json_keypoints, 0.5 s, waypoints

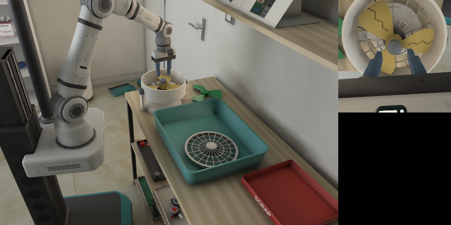R 475 302 204, 0 0 -100, -95 -32 0, 48. Base. Camera 293 -967 866, 14 80 -58, 99 -16 2
{"arm": {"points": [475.1, 301.7, 323.5, 507.7, 312.6, 203.6, 443.1, 290.9, 203.4]}, "base": [0.0, 0.0, 0.000]}

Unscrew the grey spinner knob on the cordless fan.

{"arm": {"points": [475.9, 302.7, 280.0, 508.5, 313.6, 160.1, 443.8, 291.9, 159.9]}, "base": [0.2, 0.0, 0.000]}
